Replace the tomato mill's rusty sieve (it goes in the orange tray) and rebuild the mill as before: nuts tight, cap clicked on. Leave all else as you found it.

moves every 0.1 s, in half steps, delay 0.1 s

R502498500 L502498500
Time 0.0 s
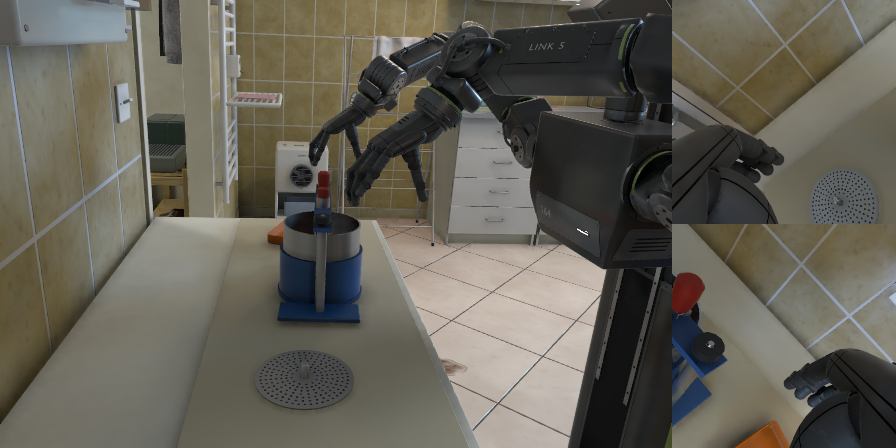C519 R503564536500600500402500481081t513490603i518589604m503590605r489590602l476588586e580504591 L520551427500600500598500519081t513510603i518411604m503410605r489410602l476412586e598505379

hold
R502496506500502500500
R501492516498506502500
R501486530496510502500
R502482544494514504500e527510521
R502478556490516504500e535512524
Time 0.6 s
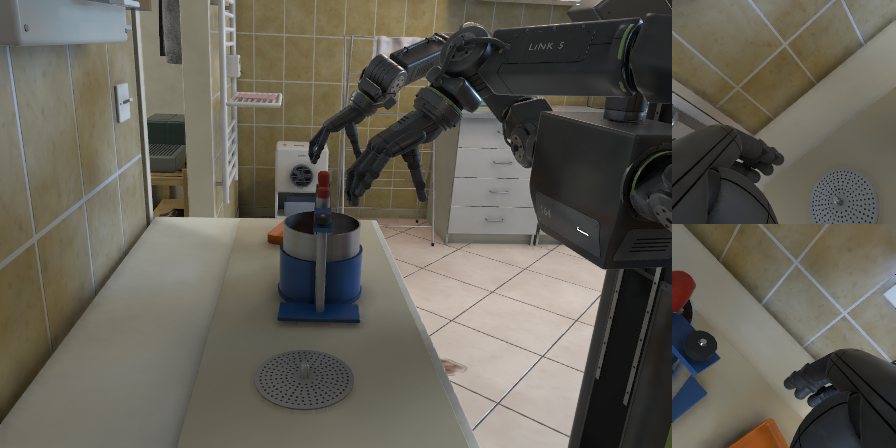C519 R503563538500600499401499484081t513490603i518589604m503590605r489590602l476588586e582505593 L520551427500600500598500519081t513510603i518411604m503410605r489410602l476412586e598505379

R505476566488520505500e541518530
R505476574484524503500e546526536
R509478578482526503500e548536538
R512482580478526503500e550546542
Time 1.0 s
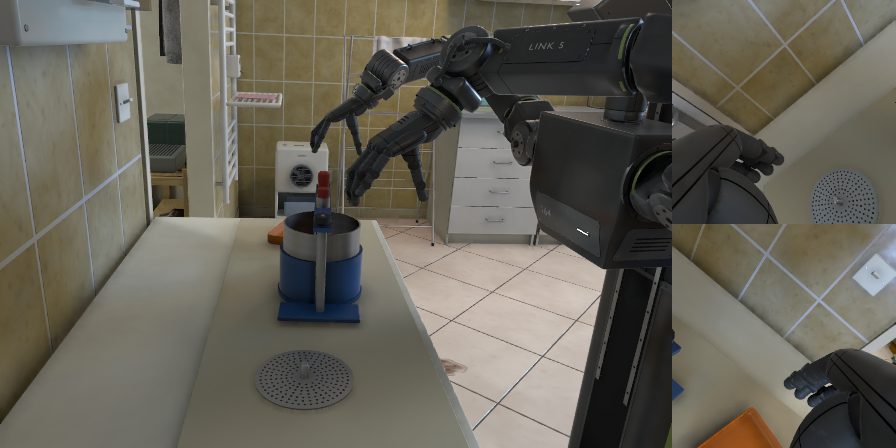C519 R503559548497600492400496495081t513490603i518589604m503590605r489590602l476588586e589508598 L520551428500600500598500519081t513510603i518411604m503410605r489410602l476412586e598505379

R513488577476524501500
R515494569472522501500
R515502557468520499500e534576539
R512510542466516498500e524586537
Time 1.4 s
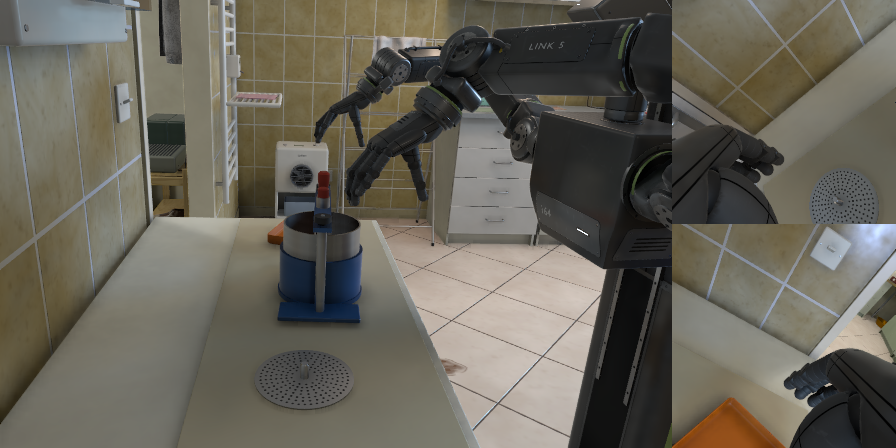C519 R505557560494598479401496509081t513490603i518589604m503590605r489590602l476588586e597517605 L520551428500600500598500519081t513510603i518411604m503410605r489410602l476412586e598505379

R509516522464510496500e509594532
R502520498464504494500e493594524
R497520474464496494500e473594515
R490514450466490494500e460590510
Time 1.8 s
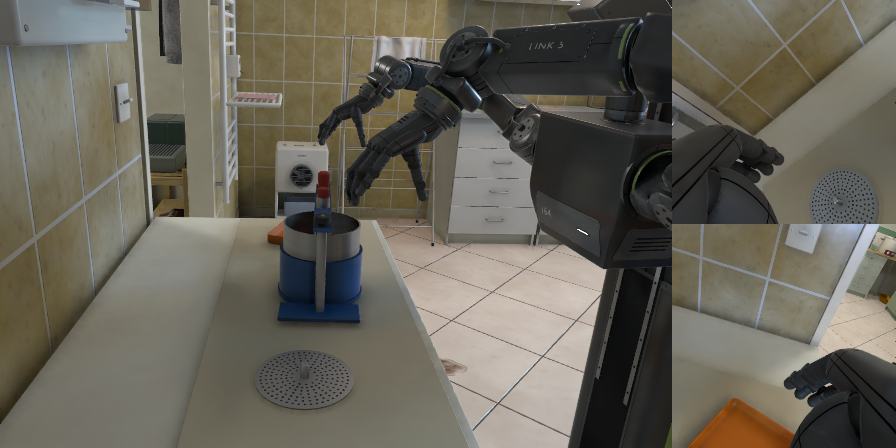C519 R506559565493591459401500517081t513490603i518589604m503590605r489590602l476588586e600531611 L520551428500600500598500519081t513510603i518411604m503410605r489410602l476412586e598505379

R487506429470482493500e442578501
R486498409476476495500e425564487
R485486395482472495500e415548480 Le500500500
R489474384490468496500e409526470 Le500500500
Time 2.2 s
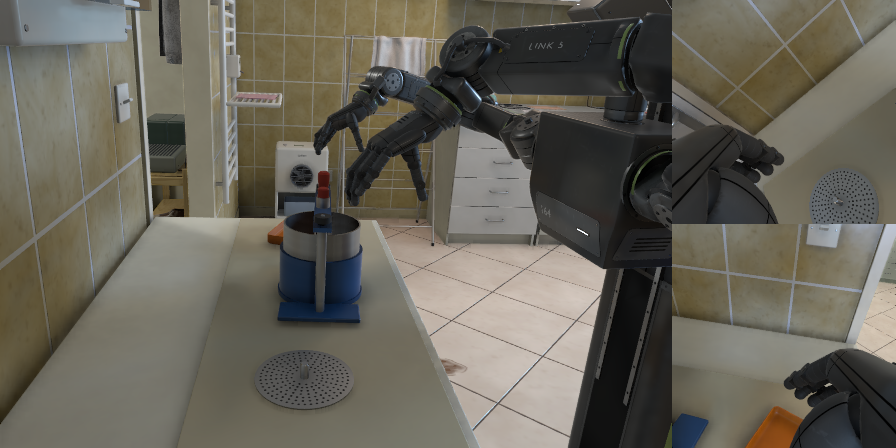C519 R504561555501582443401507508081t513490603i518589604m503590605r489590602l476588586e592545611 L520551428500600500598500519081t513510603i518411604m503410605r489410602l476412586e598505379

R493462378498466500500e404502464 Le500500500
R499452378506466502500e408478456
R505446384512466503500e416456454
R511442393520470505500e424440451 L504500498
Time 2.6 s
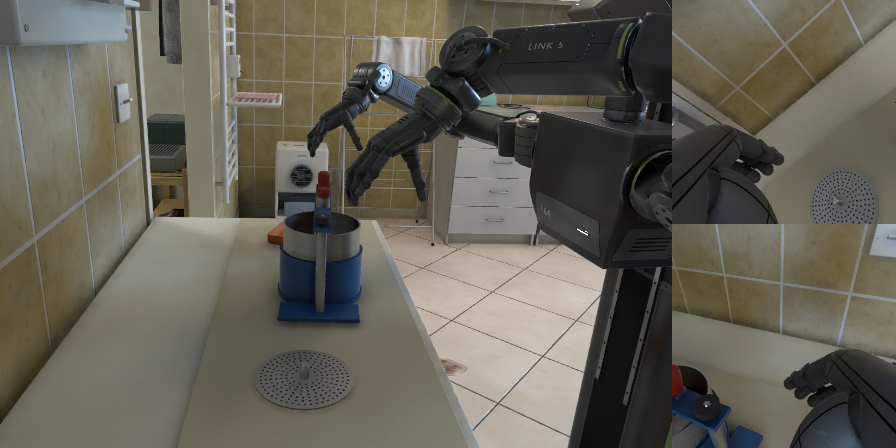C519 R502556536513580442401508490081t513490603i518589604m503590605r489590602l476588586e577547606 L520551428500600500598500519081t513510603i518411604m503410605r489410602l476412586e598505379

R516438407526474509500e438424451
R519438421531478511500e452412450
R521438437533484513500e470400451
R520438453535488512500e486396455
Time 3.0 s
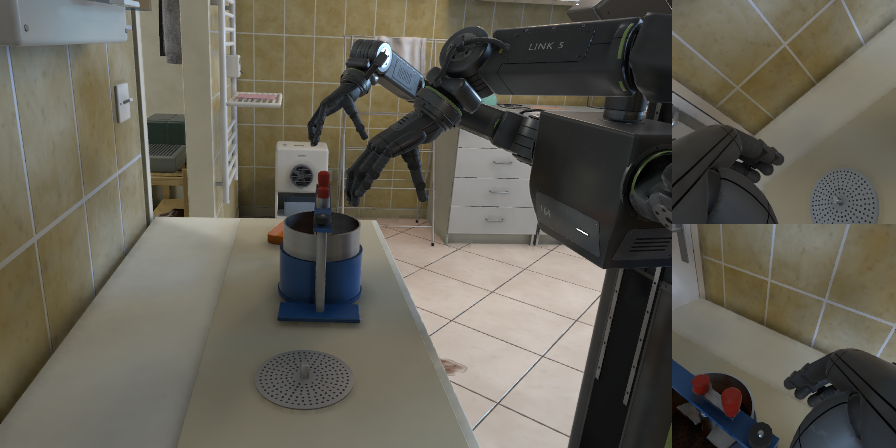C519 R504547520519588455404507474081t513490603i518589604m503590605r489590602l476588586e566536598 L520551427500600500598500519081t513510603i518411604m503410605r489410602l476412586e598505379

R519440469537494514500e500398458
R517442483535500514500e510402460
R516444495533504515500e520408463
R514446503531506515500e529416467
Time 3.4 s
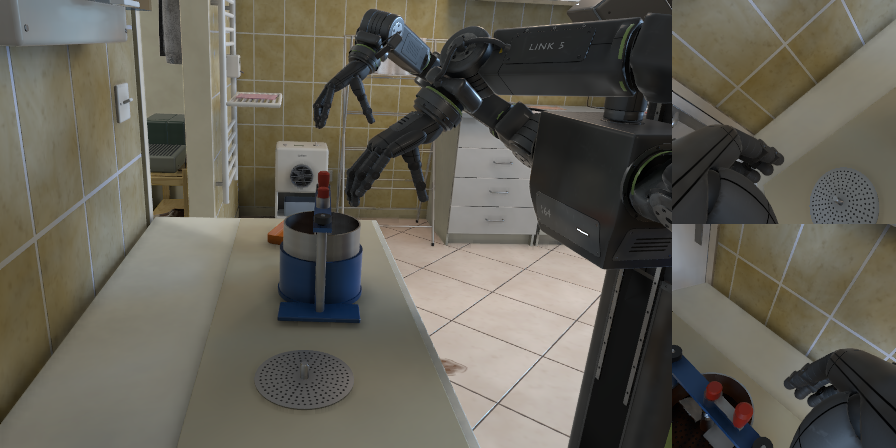C519 R507538514514596475404506471081t513490603i518589604m503590605r489590602l476588586e565519591 L520551427500600500598500519081t513510603i518411604m503410605r489410602l476412586e598505379

R512448509529508513500e533424471
R513452513525510513500e533434475
R511458516521510511500e531446479
R511464516516508509500e529456483
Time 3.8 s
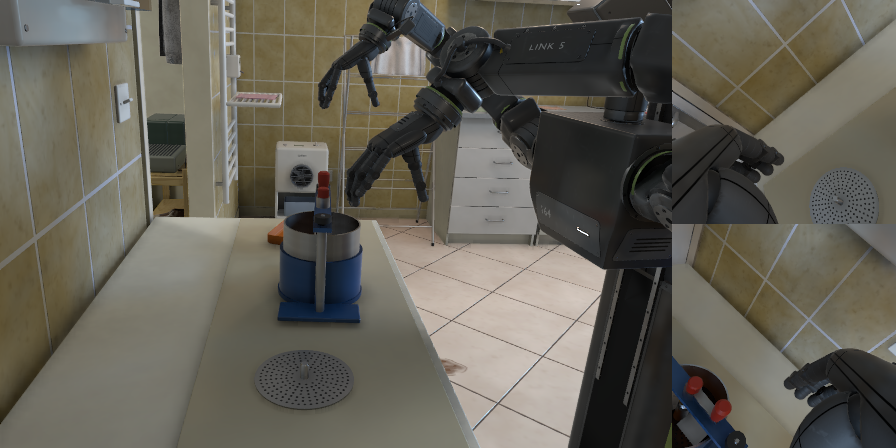C519 R508530515506599491403503476081t513490603i518589604m503590605r489590602l476588586e570506586 L520551427500600500598500519081t513510603i518411604m503410605r489410602l476412586e598505379

R509472516512508507500e523468485
R507478512510506506500e518478489
Re510486492
hold
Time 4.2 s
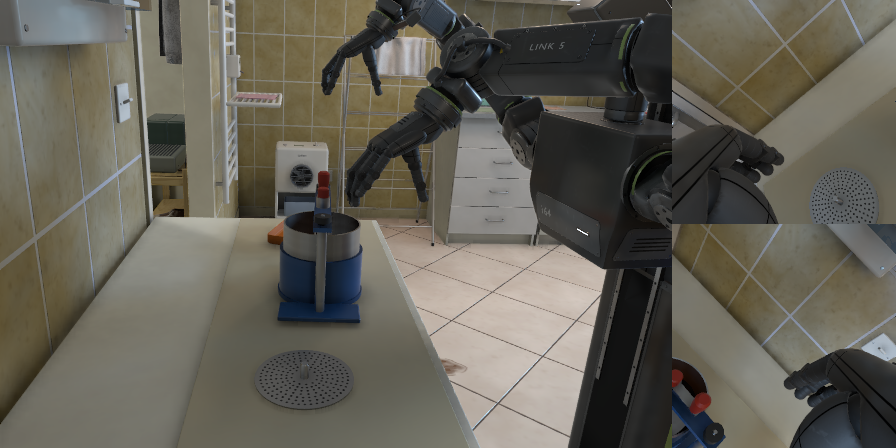C519 R509525518501600499402500481081t513490603i518589604m503590605r489590602l476588586e574500584 L520551427500600500598500519081t513510603i518411604m503410605r489410602l476412586e598505379

hold
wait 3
R504498500
R506498500
hold
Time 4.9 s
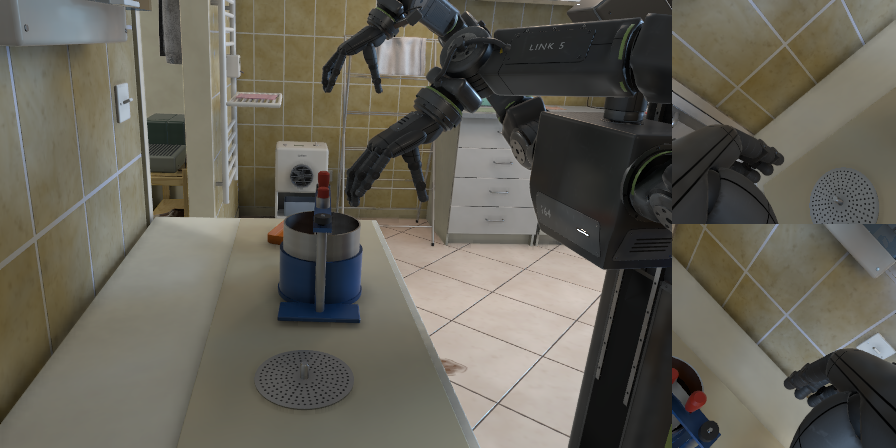C519 R510524518500600500402500481081t513490603i518589604m503590605r489590602l476588586e575499583 L520551427500600500598500519081t513510603i518411604m503410605r489410602l476412586e598505379

hold
hold
B500500499
B502495490
B505486474
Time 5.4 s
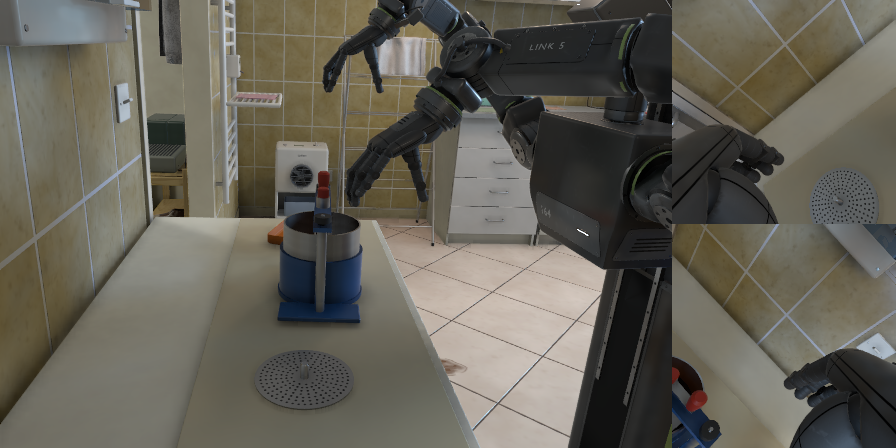C519 R510524519500600500402500481081t513490603i518589604m503590605r489590602l476588586e575499583 L520551427500600500598500519081t513510603i518411604m503410605r489410602l476412586e598505379

B507477458
B508473450
B508475453
B506482466
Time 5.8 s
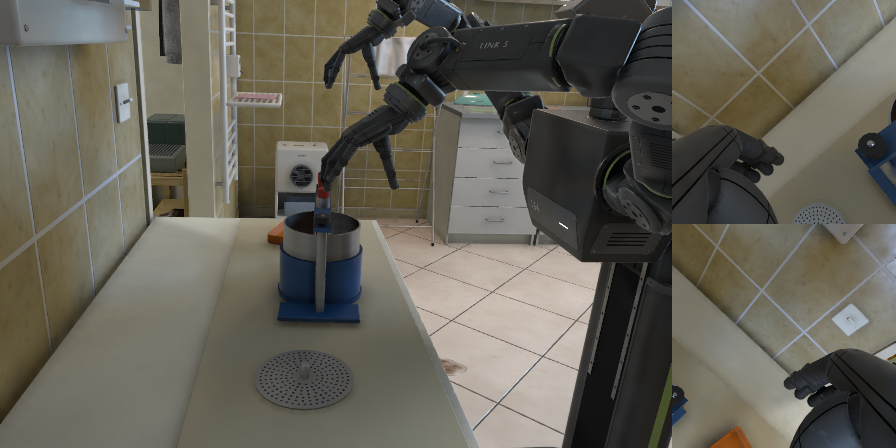C519 R510524541500600500400500492081t513490603i518589604m503590605r489590602l476588586e582499598 L510551449500600500600500508081t513510603i518411604m503410605r489410602l476412586e582505392

B503492485
hold
hold
hold
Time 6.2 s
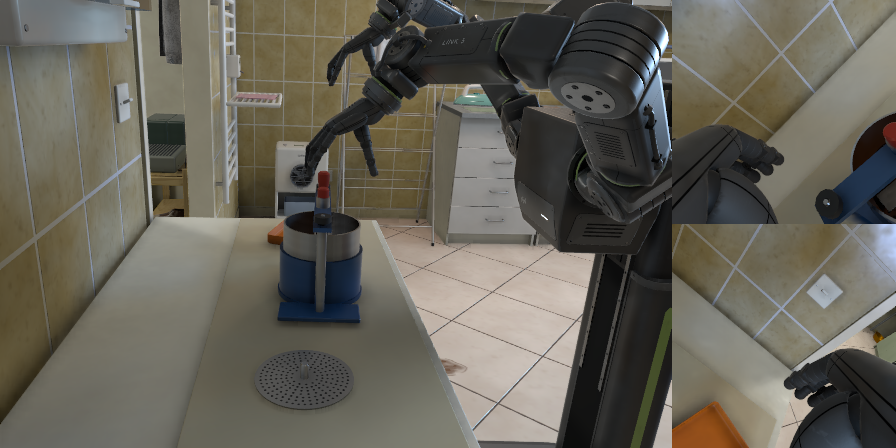C519 R511524553500600500400500499081t513490603i518589604m503590605r489590602l476588586e586499605 L505551462500600500600500501081t513510603i518411604m503410605r489410602l476412586e574505399

hold
hold
hold
hold
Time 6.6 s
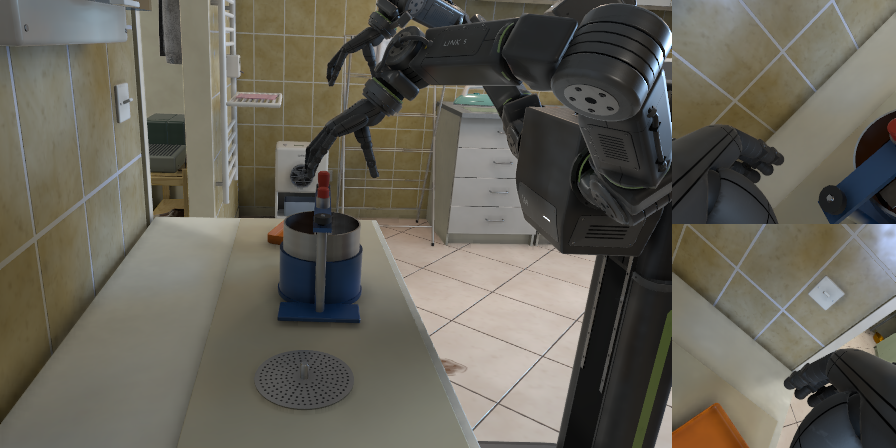C519 R511524553500600500400500498081t513490603i518589604m503590605r489590602l476588586e586499605 L505551461500600500600500501081t513510603i518411604m503410605r489410602l476412586e574505400

hold
hold
hold
R497510488500508500500t500502501i500498501m500497500r500497500l500498501 L498502502500514500500t500498501i500502501m500503500r500503500l500502501
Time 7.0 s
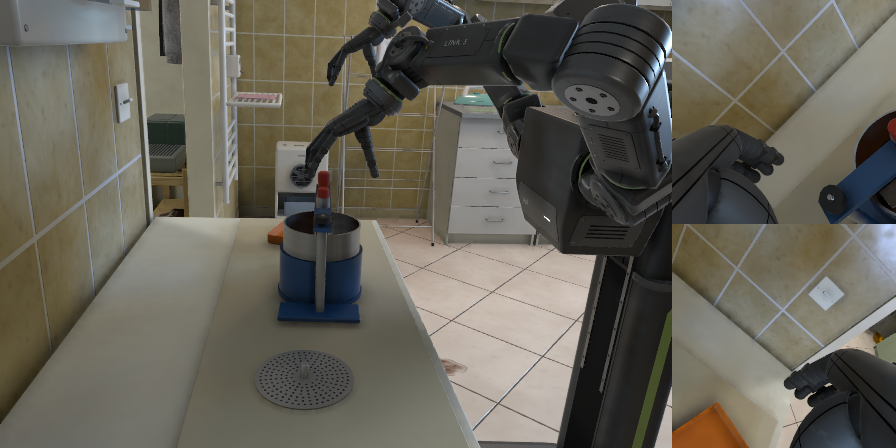C519 R511524552500600500400500498081t513490603i518589604m503590605r489590602l476588586e586499605 L505551461500600500600500502081t513510603i518411604m503410605r489410602l476412586e574505400

R494520475500518500500t500508501i500492501m500492500r500492500l500494503 L495504503500528500500t500492501i500508501m500508500r500508500l500506503
R488534456500530500500t500511501i500488501m500488500r500488500l500492504 L490508502500540500500t500489501i500512501m500512500r500512500l500508504
R483544442500538500500t500512500i500488500m500488500r500488500 L488510503500546500500t500488500i500512500m500512500r500512500
R479552435500544502500t500512500i500489500m500488500r500488500l501494503 L488510503500550502500t500488500i500511500m500512500r500512500l501506503
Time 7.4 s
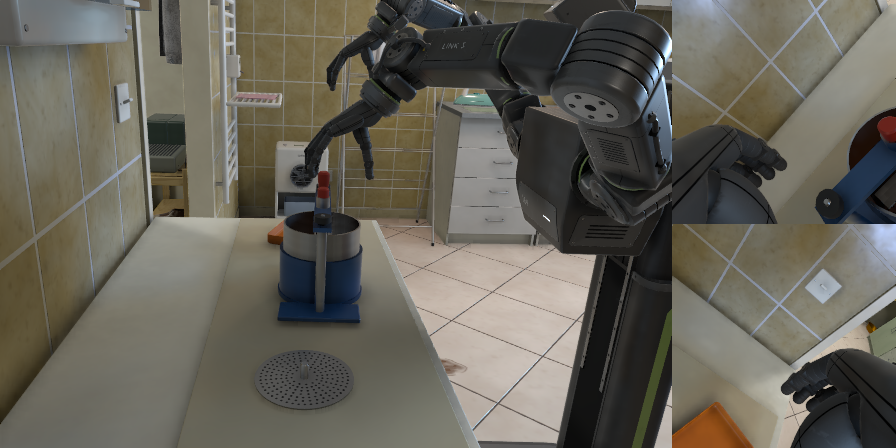C519 R510527549500600500400500507072t513497605i518581606m503582605r490582602l476582589e585497602 L504552462500600500599500489072t513503605i518419606m503418605r490418602l476418589e573507398

R479554433500546502500t500512500i500489500m500488500r500488500l501491502e459462415 L488510503500550502500t500488500i500511500m500512500r500512500l501509502
R479556433500548502500i500496500m500497500r500494500l500491502e455466408 L491510504502550500500i500504500m500503500r500506500l500509502
R479554433500548500500t502527495i500487498m500493499r500496500l500492500e452472402 L491508504502550500500t502473495i500513498m500507499r500504500l500508500
R479556433500548500500t500502500i500498500m500497500l499500499e452476396 L489508505500550500500t500498500i500502500m500503500r500502500l499500499
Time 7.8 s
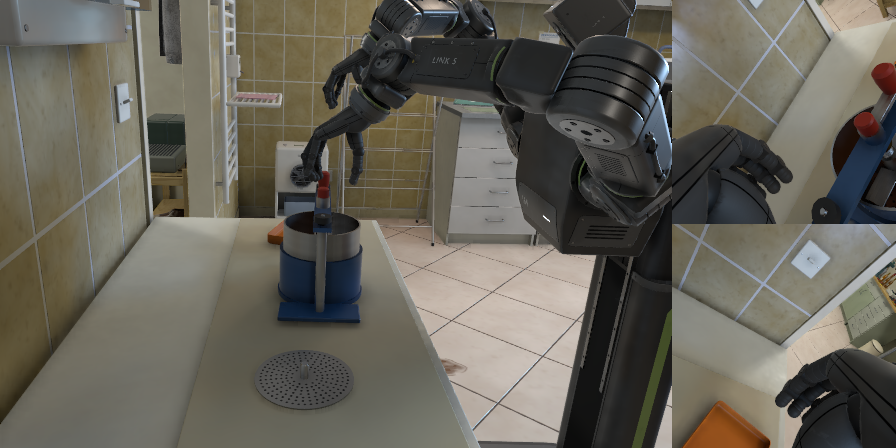C519 R506536538500600500405500532045t513511605i518568606m503569605r490568602l478571593e578491589 L502554462500600499592500462045t513489605i518432606m503431605r490432602l478429593e572513395

R479556433498546500500t501518496i500488498m500491499l500499498e460476384 L489510505500550502500t501482496i500512498m500509499l500501498
R479556435498546502500t499489501i500504500m500500501e461486382 L489510505500550502500t499511501i500496500m500500501
R479554435500546502500t499491501i500504500m500501500l500499500e457500382 L489510505500548500500t499509501i500496500
R479554435500548502500 L489508507500548500500m500497500
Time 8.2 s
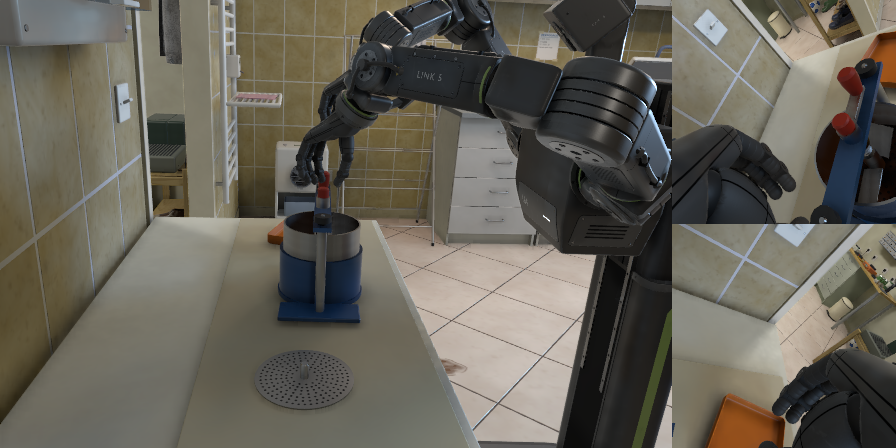C519 R502545527501600500418500557023t513525603i518559604m503563605r490567602l477568592e571487571 L500556463500600500577500437023t513475603i518441604m503437605r490434602l477432592e569518394

R478554437500546500500 L489508507500544500500
R482548445498540500500m500501500e460528404 L493506506502530502500
R486538456498532502500e474524418 L498502502502516502500
R494522473500520502500e487514443
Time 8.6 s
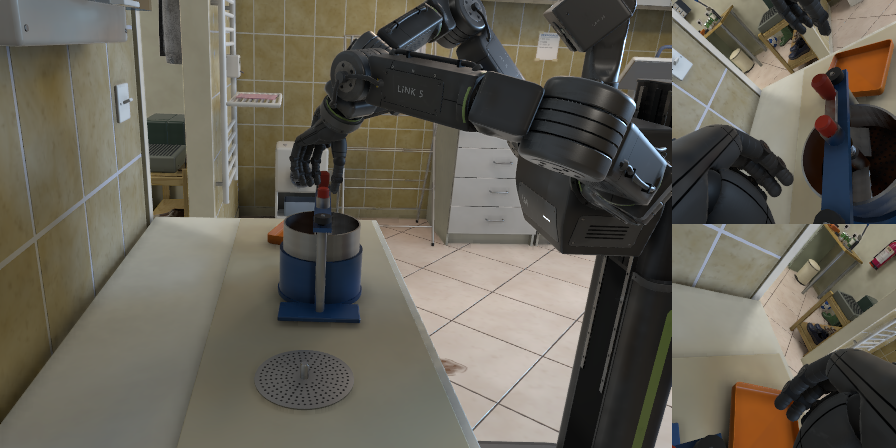C519 R498554517501600500435500576039t512514604i518565605m503565605r490567602l477568592e563490553 L498557464500600500560500420039t512486604i518434605m503435605r490434602l477432591e565522395

hold
hold
hold
hold
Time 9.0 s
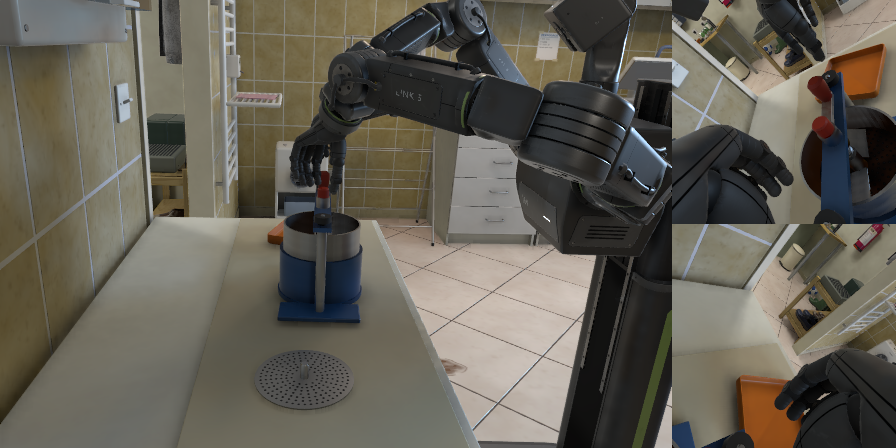C519 R497557513500600500442500582040t512513604i518565605m503566605r490567602l477568592e562491546 L498557463500600501557501418040t512487604i518434605m503435605r490434602l477432591e565523395

hold
L502498502
hold
R503500505 L505496503498500500500
hold
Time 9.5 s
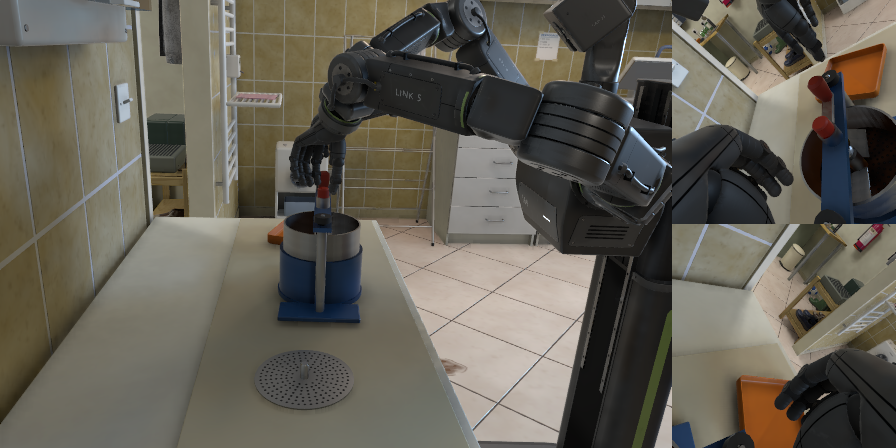C519 R497557513500600500442500582040t512513604i518565605m503566605r490567602l477568592e562491546 L498557463500600501558501418040t512487604i518434605m503435605r490434602l477432591e565523395

hold
L503498503
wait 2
R500512502t501503500i500499500m500499500r500498500l500498500 L502512502t500497500i500501500r500502500l500502500
R500526502t501512499i500495500m500497500 L500528502t501488499i500505500m500502500
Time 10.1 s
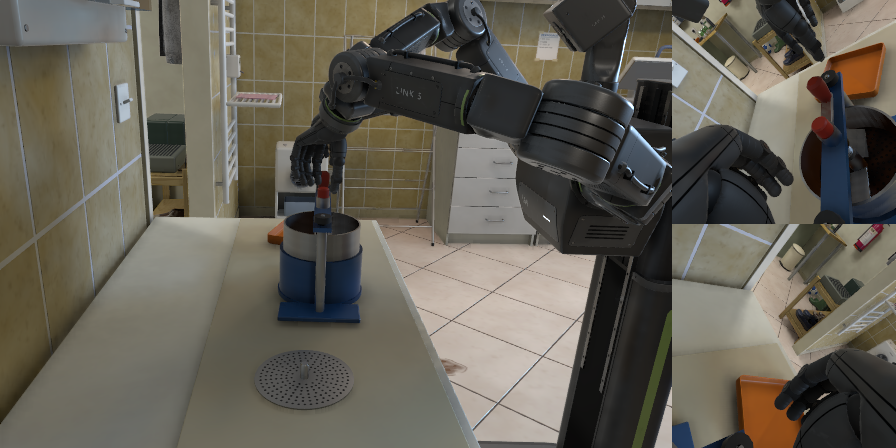C519 R497557513500600500442500582040t512513604i518565605m503566605r490567602l477568592e562491547 L498557464500600500557500418040t512487604i518434605m503435605r490434602l477432591e565522395

R500546502t500504500i500498500m500499500r500498500 L500546502t500496500i500501500m500501500e497514497
R502556502498500500500t501512497i500493499m500496499 L500558502t500502500i500500501m500501500e495516497
R502556502t500495500i500501500m500500501 L503556503
R502548502t500499501i500499501m500498501r500497500l500498500 L503548503t500498500i500502500m500502500r500503500l500504500
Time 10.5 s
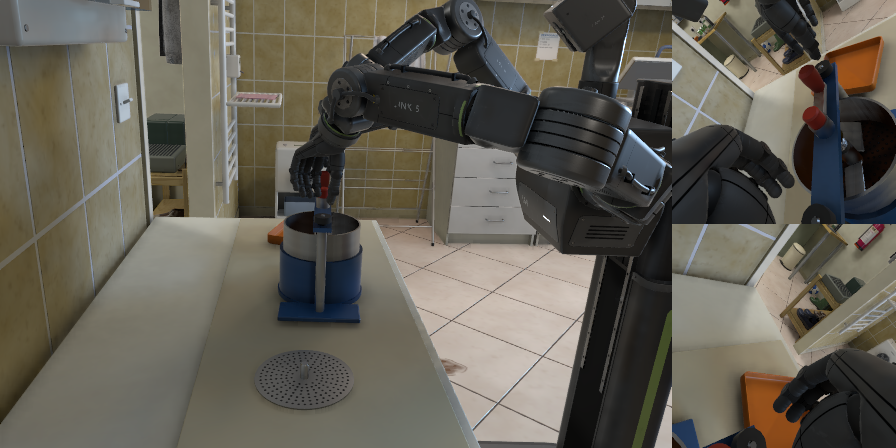C519 R497564513500600500442500582028t513521604i518561605m503563605r490564602l477566592e560493546 L498563464500600500558500418033t513481604i518436605m503436605r490436602l477434591e565524394

R502532502t499499502i500498501m500496501r500495500l500492500 L503532503i500506499m500508500r500505500l500506500
R503518503m500494499r500495500l500496500 L504518501m500504500r500505500l500506500
Rt500504500i500494500m500494500r500495500l500496500 L502508502t500496500i500505500m500504500r500505500l500505500
R503502503t500504499i500498500m500499500r500494500l500495500 Lt500501500m500504500r500505500l500504500
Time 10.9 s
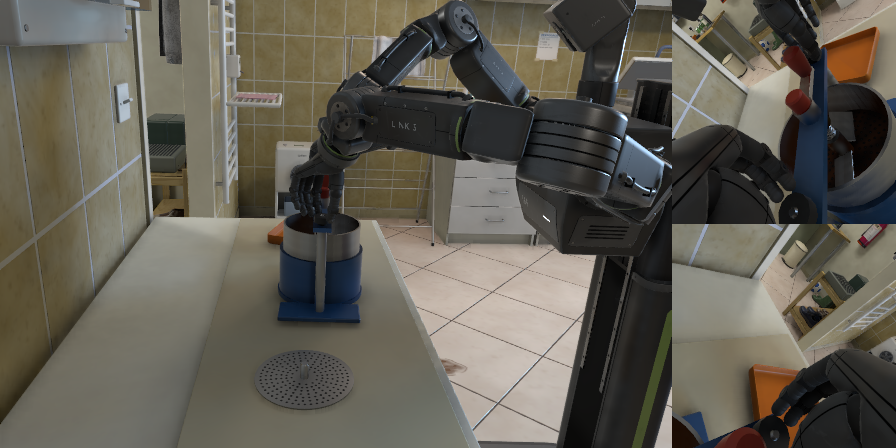C519 R497570513500600500442500582026t513521605i518559605m503559606r490560602l477561592e558495546 L498570464500600500557500418027t513481604i518441605m503441605r490440602l477439591e565526394

R503502503t501512496i500495498m500499499r500495500 L501502504t500502500i500504500
Rt501516495i500493498m500498498 Lt501494499i500501500m500500499r500503500l500502500
R501502504t501516495 L502500502500498500500t501484496i500505498m500501499
R501500504500490500500t501518494i499491498m500497499 L502500502500488500500t502477493i500509497m500503499
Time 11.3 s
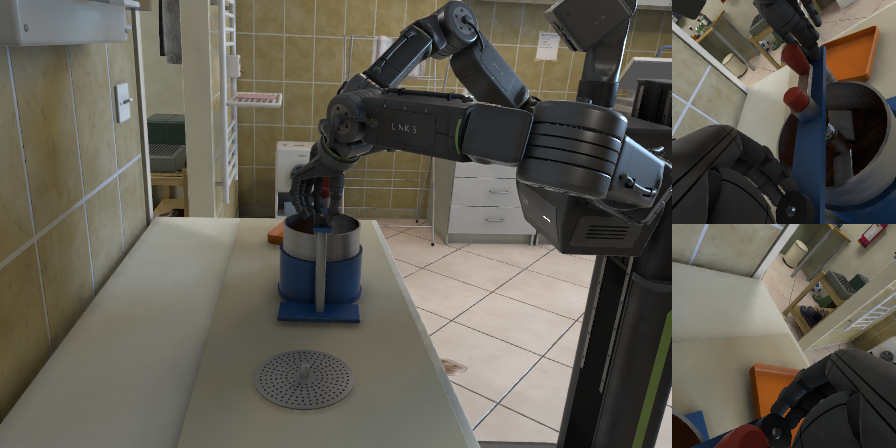C519 R497571513500600500442500582022t513523604i518557605m503557605r490554602l477556592e558495546 L498571464500600500557500418024t512481604i518444605m503444605r490445602l477443591e565527394

R501502504500450500500t501520493i499489497m500496499e498500548 L503500503500450498500t502477493i499511497m500504499
R501502506500406500500t502522492i499488496m500495498e489512607 L501500506500408498500t503477492i499513496m500505498
R501500506500374500500t502523491i499487496m500494498e482532651 L501498506500376500500t503478492
R501500506500360500500 L501498506500362502500t504477491i499516495m501508498r500503500l500503500
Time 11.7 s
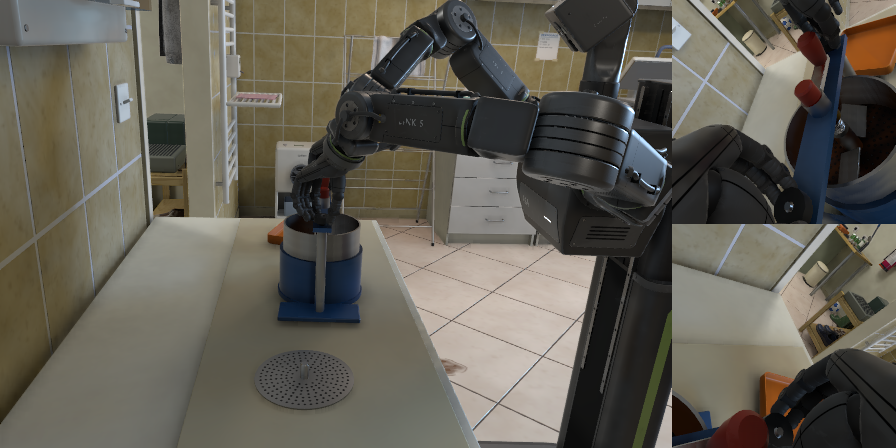C519 R497571513500600500425500567020t513524604i518557605m503557604r490554602l477556592e558495553 L498571463501600500575499434020t512476604i518443605m503444604r490446602l477444591e566523394

R501500504498356502500t501523491 L499498504498356502500e478426575
R501500504498354502500t500523491 L498498502498354502500
R501500504498354502500 L499500504498354502500e465422627
R499500504498358502500t500517494i500490497m501496499 L501500504497358503500t504482494i500512497m500506498e475410655
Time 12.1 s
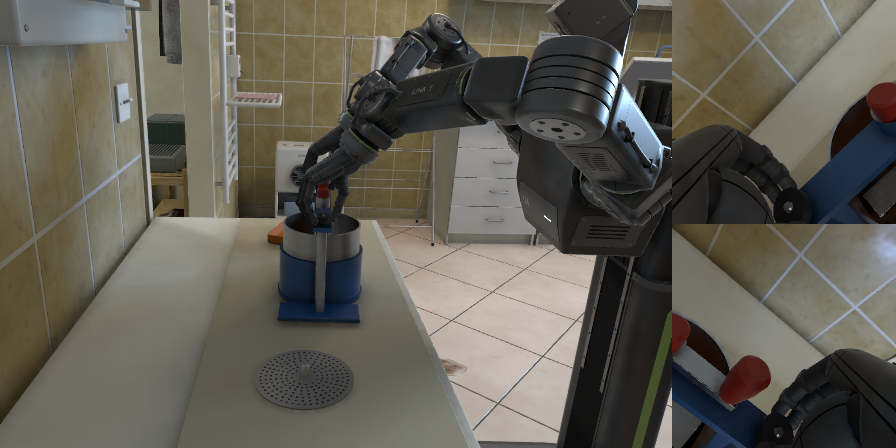C519 R497571513501600500400501493019t514524604i517557605m503556604r490554602l477556592e557502577 L498571464502600501600498507020t511476604i517443605m504444605r490448602l477447591e564511404

R497500505497380503500t500506499i500496500m500498500 L502498502497380503500t501494498i500504499m500502499e489416654
R497500505497410503500t501499500i500501500m500500499r500501500l500501500 L502498502497408503500t500501500i500499500m500499500r500499500l500499500e492444623
R498500502497446503500t500499500m500501500r500502500l500502500 L502498500498446500500i499499500m500499500r500498500l500498500
R500500500498482502500t499499500i500501500m500502500r500503500l500503500 L502498500500484500500t501502500i499498500m500499500r500497500l500497500
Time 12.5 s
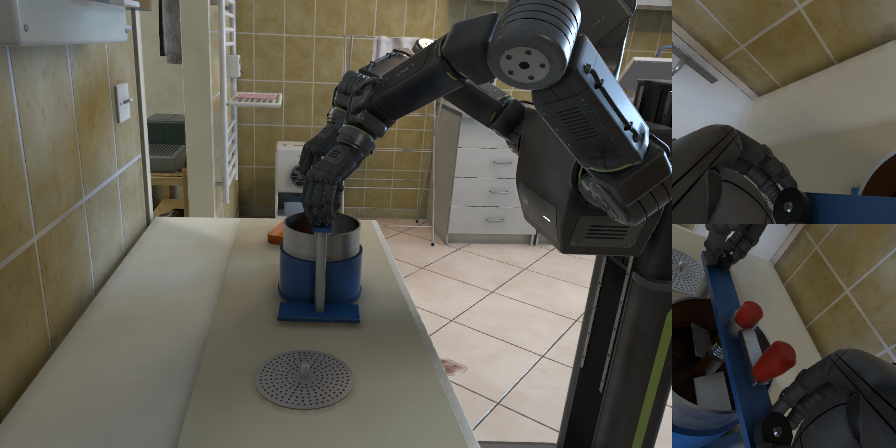C519 R497571513501600500429501430022t515523604i517558605m503557604r490554602l477556592e555515591 L498571464500600500571500570022t510477604i518442605m503442605r490449602l477447591e561498426

R502500500500538500500t499498500i500502500m500503500r500503500l500503500 L502500498500540500500t501502500i500498500m500498500r500497500l500497500
R503498497500590500500t499497500i500504500m500504500r500504500l500504500 L504500499500590500500t501506500i500495500m500496500r500493500l500493500e520520416
R503496497500624500500m500502500 L504500499500624500500t501505500i500497500m500495500r500491500l500492500e519560365
R502496498500640502500l500503500e505422405 L506498499500638500500i500499500m500497500l500493500e517592345
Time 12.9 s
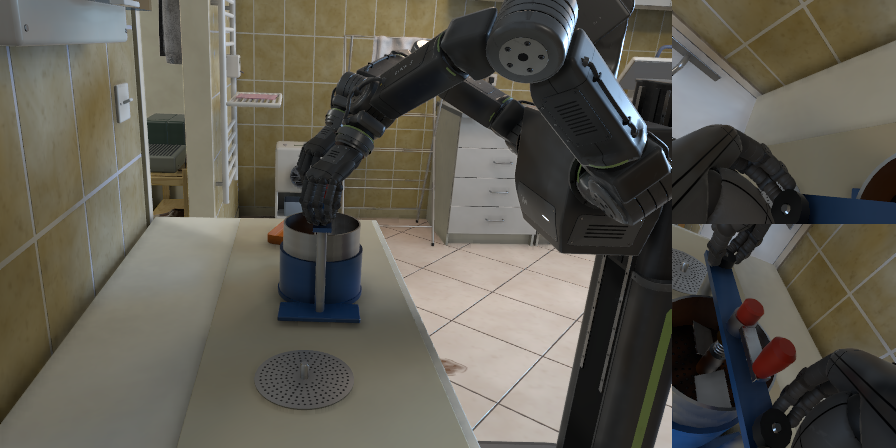C519 R497571514501600500422501438028t515520604i517561605m503560604r490558602l477560592e556513590 L498571464500600500578500562028t511480604i517439605m503439605r490444602l477442591e562498424

R500496498500644502500t499497500i500499500m500501501r500504500l500504500 L503498495500644502500t501502501m500499500
R498498498501646504500i500499500 L501498496500646502500m500501500
R498496500501646504500t498498500m501501501e485472366 L499498496502646502500
R502496502503642503500t499503500i500498500m501498500r500496500l500498500e487482359 L500496498503642503500t501496500i500502500m500502500r500503500l500504500
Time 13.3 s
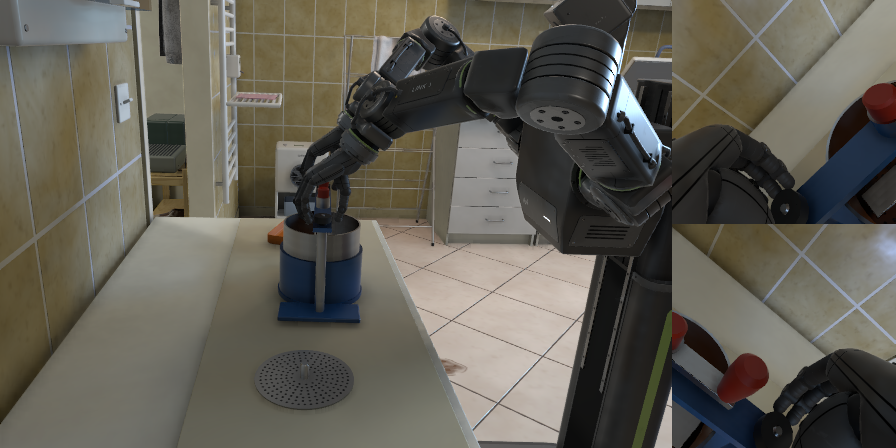C519 R497571513502600499401502513032t514517604i517562605m503562605r490562602l477564592e556502573 L498571464502600499599498487035t512484605i517438605m503437605r490437602l477436591e565512402

R504496501502620502500t499505500i500495500m501495500r500495500l500496500e493488375 L500494498505618505500t501494500i500505500m500505500r500505500l500506500
R506498499502590502500m500495500r500494500e501492395 L500496500505590505500t500494500r500505500
R504498499502552500500t500499500i500495500m500495500r500496500l500495500 L500496502505552503500t500495500i500505500m500505500r500505500l500504500
R502498502502516500500t500502500i500499500m500500499r500496500l500494500 L501498504502516500500t500499499i501500500m501500500r500505500l500504500
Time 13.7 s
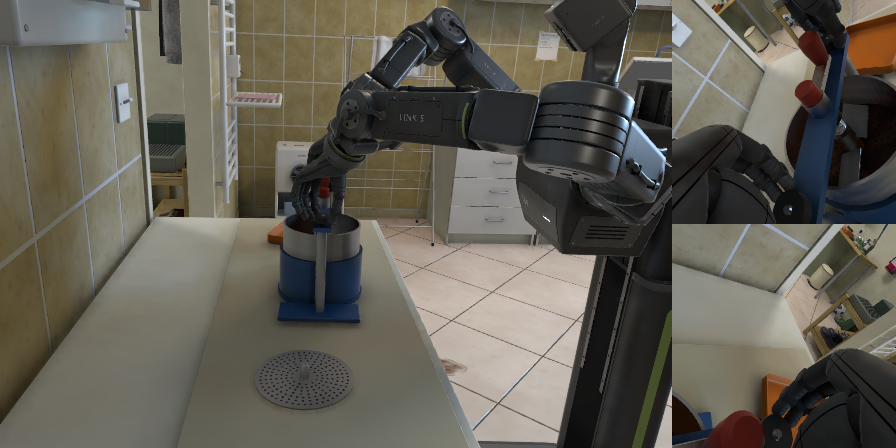C519 R497571513500600499433501575026t512519604i517558605m504558605r490558602l476561592e555498554 L498571464500600499567499426026t513480605i517442605m503441605r490441602l477441591e566523394

R503498503500460500500t501511498i500495499m500499499 L501498504500460500500t501489497i500504499m500501499
R503498503500410500500t502521494i500491497m500496498 L503498503498410498500t502479493i500509497m500503498
R505498503500376500500t501516495i500493498m500497499e506506620 L503496503498376500500t503473490i499513496m500506498e510420537
R503498505500360500500t500516495i500492498m500496499 L501496506500360502500t503476491
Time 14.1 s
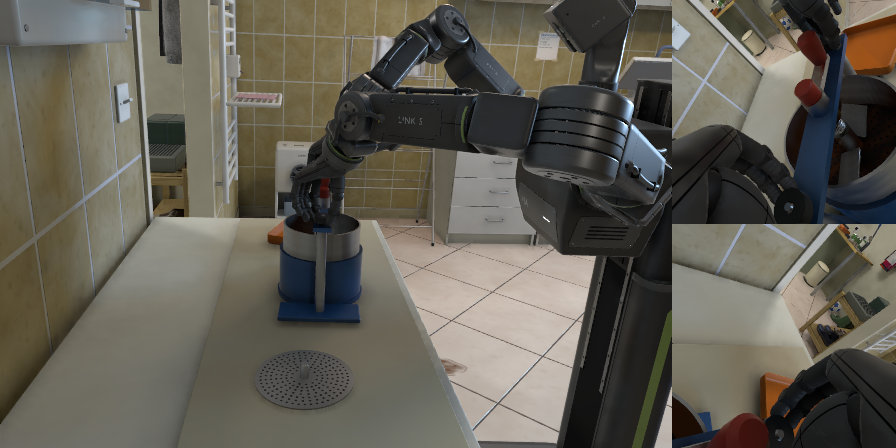C519 R496571513500600500425500567021t513523604i517556605m503556604r490554602l476555592e556497555 L498571463501600499575499433021t512477604i518443605m503443604r490446602l477444592e566522394

R503498505498354500500t500518494i500491497 L499496506501356504500i499516495m500507498r500501500l500501500e481418582
R503498505498354502500t500521492i500489496m500495498 L499496504499354504500
R501498504498354502500t500522492e500570621 L498496502499352504500t505478491r500501500l500501500e461436619
R501498504497358503500t500523491i499486496m500492498r500498500l501498500 L500496502497356503500t505477491e467430645
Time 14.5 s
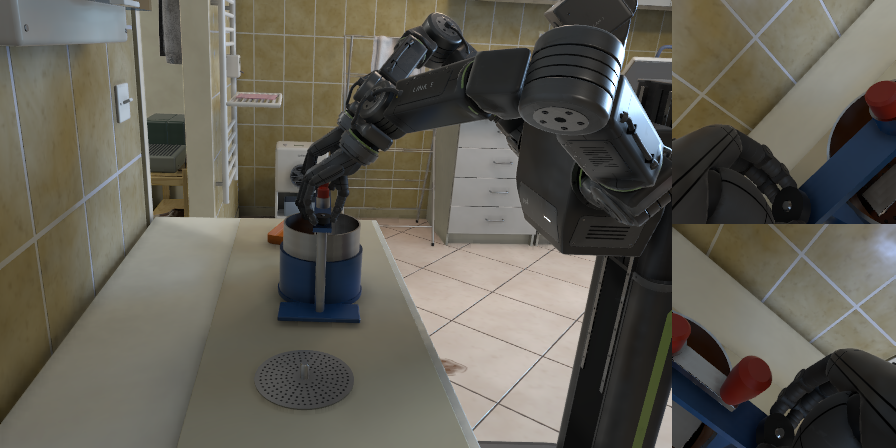C519 R497571513502600500400502493020t514524604i518556605m503556604r490554602l476555592e557502577 L498571464502600501600498507020t511475604i518442605m503443604r490447602l477445592e565509405

R499496504497380503500r500497500l501497500 L500496502497378503500e477438638
R497496505495408505500t500522492m501491498 L500496502497408503500e489454617
R497498505497444503500 L502496500497444503500
R498498502 L502496500498472502500
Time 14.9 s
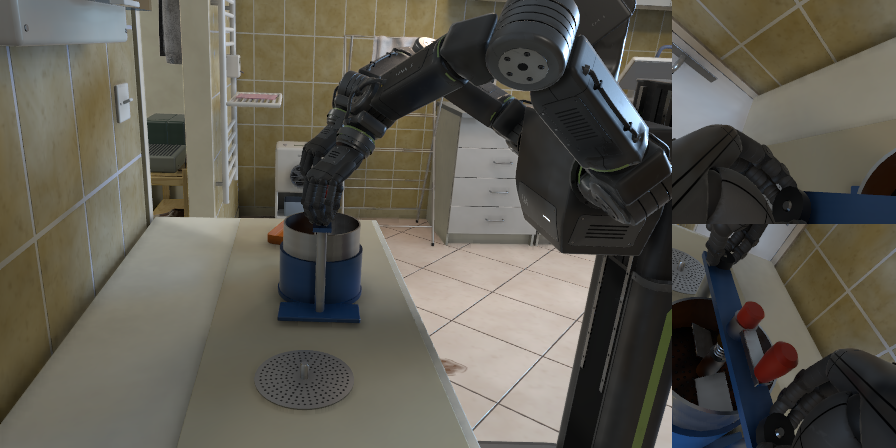C519 R497571513501600500429501430019t515524604i518556605m503556605r490551602l477553592e555514590 L498571464501600501571499570020t511475604i518442605m503443604r490447602l477446592e561499426

hold
Rt498522492i499487496m500493497
Rt497521492
Rt497520493i499488496
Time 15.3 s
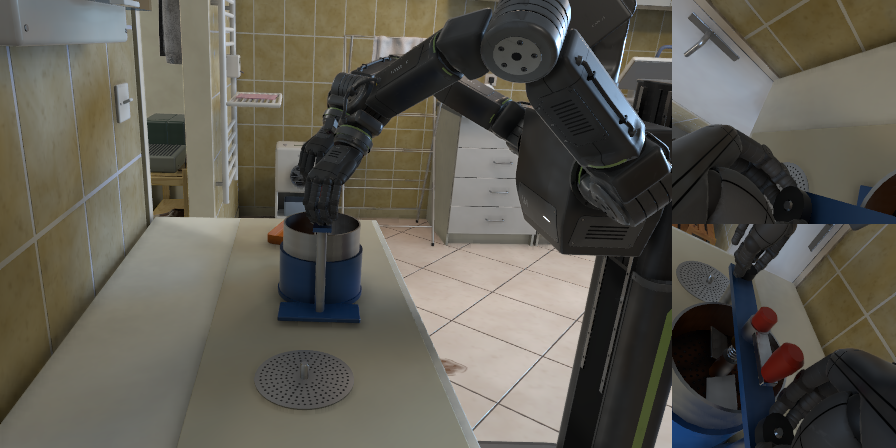C519 R497571513500600500438500422019t515524604i518556605m504556605r490551602l477552592e554518592 L498571464500600500562500578020t512475604i518442605m503443604r490447602l477446592e560497430

Rt497519494
Rt497520493
L500496500
hold
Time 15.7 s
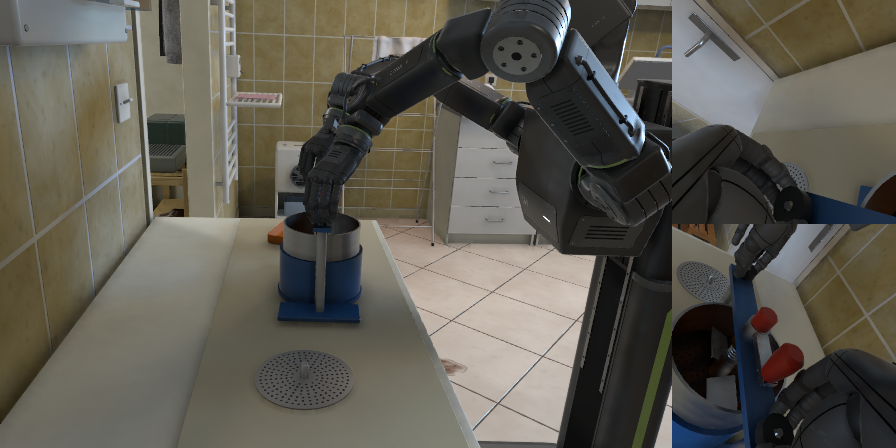C519 R497571513500600500438500422019t514523604i518556605m503556605r490551602l477552592e554518592 L498571464500600500562500578020t512475604i518442605m503444604r490447602l477446592e560497431

hold
R498498502500502502500t497516495i499491497m500495498 L500496500500502500500t504482494i499512497m501505499
R500498502500510502500t499505499i500497500m500498500 L500496500500510500500t501494498i500504499m500502499
R500498502500550500500t500499500i500501500m500501500r500501500l500501500 L500496500500550500500t500501500i500499500m500499500r500499500l500499500
R500500502500592500500t500499500i500501500m500501500r500502500l500502500 L500498500500594500500t500501500i500499500r500498500l500498500
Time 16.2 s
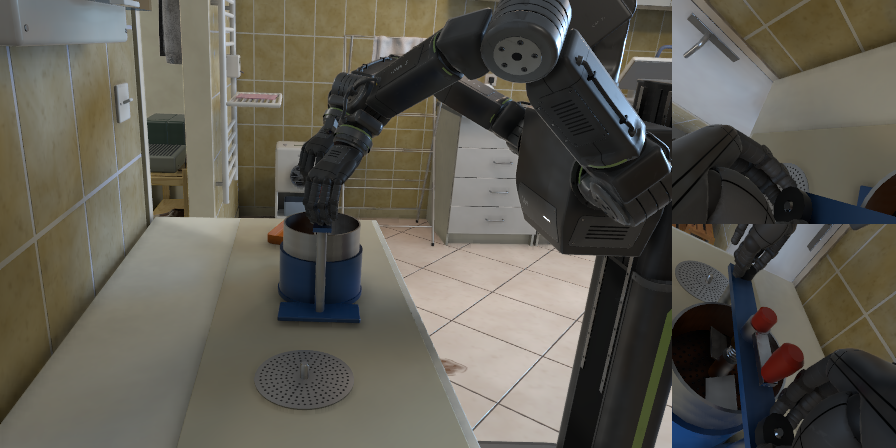C519 R497571513500600500437500423020t514523604i518556605m503556605r490551602l477552592e555517592 L498571464500600500563500577021t512476604i517442605m503443605r490447602l477446592e560497430

R500500502500624500500t500498500i500501500m500502500r500503500l500503500e511420430 L502498500500626500500t500501500i500498500m500498500r500497500l500497500e519558363
R502498500500640502500t500498500i500502500m500502500r500503500l500503500 L504498499500638500500t500501500i500497500m500498500r500497500l500497500e516594343
R500498500500646502500t499494500i500504500m500505500r500507500l500507500 L503498497502642502500t500505500i500495500m500495500r500494500l500494500
R500496500500646502500t499495500i499505500r500510500l500510500 L501498496502644502500i500497500r500492500l500493500
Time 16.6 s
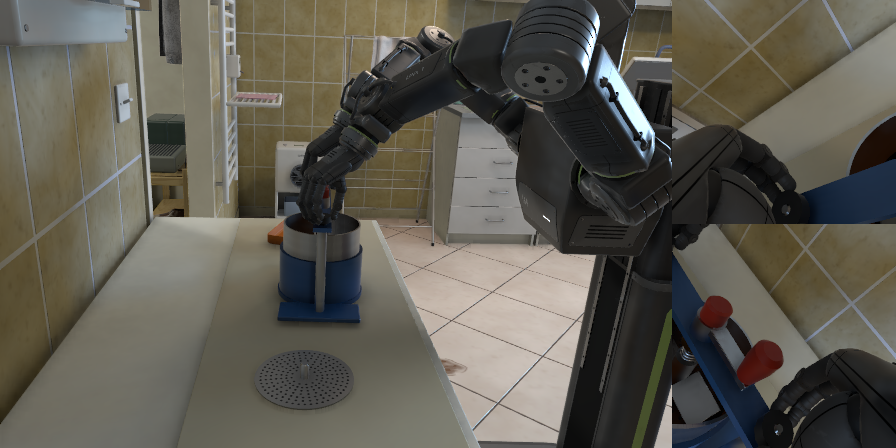C519 R497571513502600500404502472025t515521604i518560606m503559605r490554602l477555592e557506583 L498571464502600500596499527025t512478604i517440605m503441605r490444602l477443592e563504412

R500496502501646504500i499503500r500508500e488468363 L501498496503646503500t500505500i500499500m500498500r500494500l500494500
R502496502502642502500t499504500i499496500m500497500r500496500l500496500 L502496498503642503500t500497500i500503500m501503500r500504500l500504500
R504498499502620502500t499506500i500494500m500495500r500494500l500497500e494488372 L500496500505618503500t500495500i500505500m501504500r500505500
R503498497502590500500i500494500m500495500r500494500l500497499 L500496500505590503500i500505500m500504500r500505500
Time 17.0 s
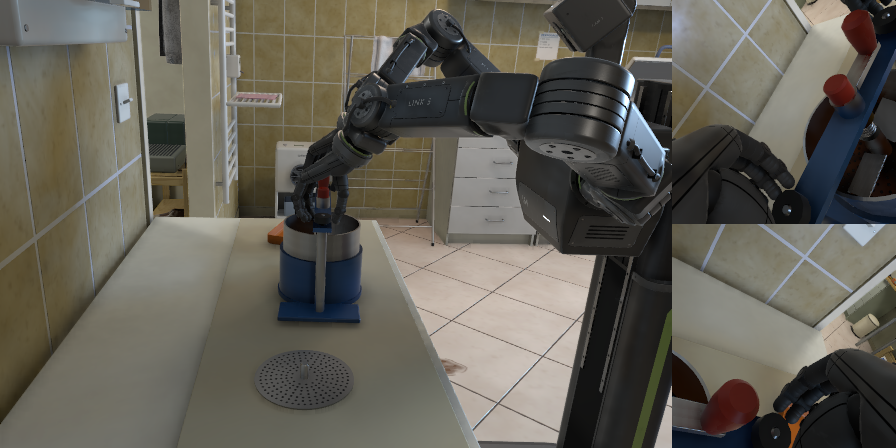C519 R497571514500600499414501552032t514517604i517562606m503562605r490561602l477563592e555499562 L498571464502600498585498448033t512483604i517438605m503438605r490439602l477437592e566519396

R504498499500552500500t500499500i500495500m500495500l500497499e500498436 L500498502t500496500i500505500m500504500r500503500l500503500
R504498501500516500500t501504499i500498499m500500499r500497500l500495500 L501498504502516502500t500501500i500504500m500504500
R503498503500460500500t501511497i500495498m500499499 L501498504500460500500t501495499i500503499m500501500r500503500l500502500e508472507
R503498503500410500500t502518495i500492497m500498499e508496580 L503498503500410500500t501486496i500505498m500501499
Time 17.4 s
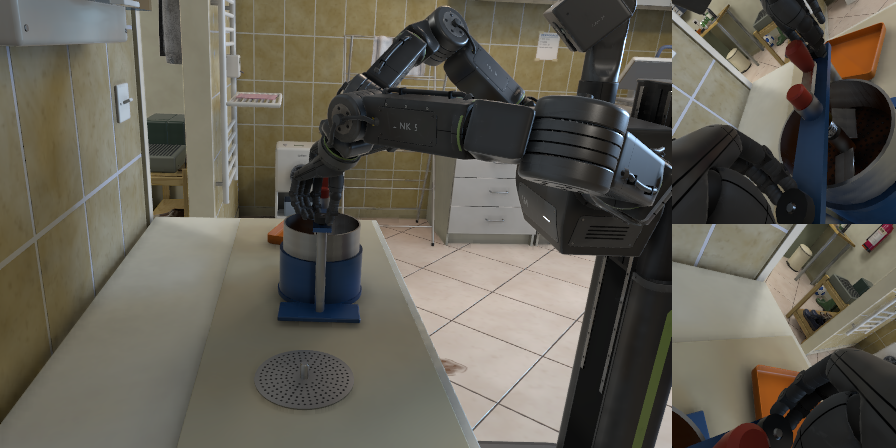C519 R497571513500600500440500580024t512520604i517557606m503556605r490555602l477557592e555498550 L498571463500600500560500420024t513479604i517443606m503443605r490444602l476443592e565526394

R505498503500376500500t502518495i500491498m500497499 L505498503498376500500t502480494i500508498m500502499
R503498503498360500500t501518495i500490497m500497499r500499500l500499500 L503498505500362502500
R503498503498354500500i499489497m500496499r500498500 L499496506500356502500i499511497m500504499r500501500l500502500e481422580
R502498502498352502500i499488497l500498500 L499496504499354504500i499513497m500505499r500502500
